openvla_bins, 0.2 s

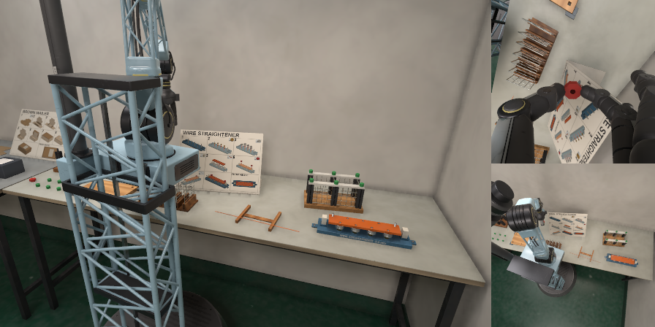R -365 -170 1372, -3 93 37, -13 -37 92, 22, tips 0 -24 175, 30 95 176, 0 21 178, -30 94 177. Base. Camera 653, 2 -93 -36

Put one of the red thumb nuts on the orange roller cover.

161 116 114 128 153 137 12 128 128 128 128 128 128 128 128 128 128 128 128 128 128 128
